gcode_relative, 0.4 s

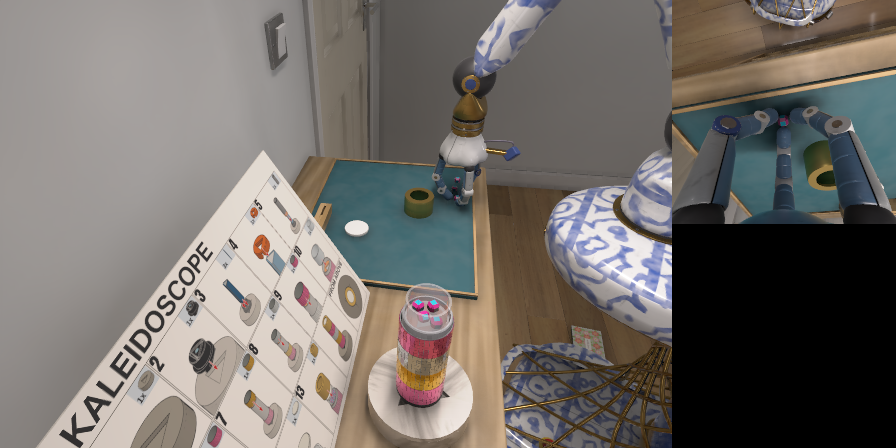R 413 49 843, 0 0 -100, 32 95 0, 18, tips 0 -17 146, 14 8 146, -15 8 146. Base. Camera 158 806 1364, 49 -63 -61, -81 -58 -5

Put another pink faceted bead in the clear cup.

G91 G1 X0.0 Y0.0 Z0.0 A0.0 B0.0 C0.0 S0.0
M100 (thumb) 0.0 6.2 0.1
M100 (index) -5.1 -2.7 0.1
M100 (middle) 5.2 -2.8 0.2
